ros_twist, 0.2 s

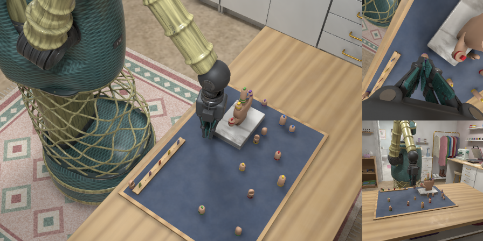R 646 -213 92, 1 -2 -100, 99 16 0, 5. Camera 912 -982 1168, -26 56 -79, 90 43 1

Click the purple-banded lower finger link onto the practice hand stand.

twist: {linear: {x: -0.032, y: 0.107, z: 0.096}, angular: {x: 0.04, y: 0.01, z: 1.20}}
gripper: {position: 0.000}
